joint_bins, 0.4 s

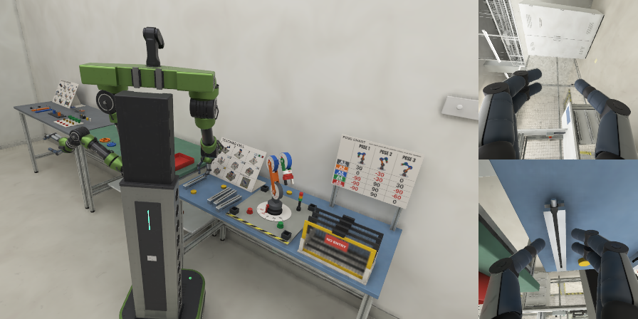R joints 3 28 49 45 -75 117, 592 -147 839, -28 19 -94, -56 -83 0, 39, tips 0 -28 145, 12 27 147, -12 27 146. L joints 78 -17 140 0 -77 0, 181 660 1176, 22 97 -7, -2 -7 -100, 49, tips 0 34 146, 12 -33 146, -12 -32 146. Torso joints 734. Base. Camera -1322 -415 1842, 91 0 -41, 3 -100 6

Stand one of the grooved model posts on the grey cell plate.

126 131 107 133 142 115 79 128 128 128 128 128 128 128 128 128 128 128 128 128 128 128 100 128 128 128 128 128 128 128 128 128 128 128 128 128
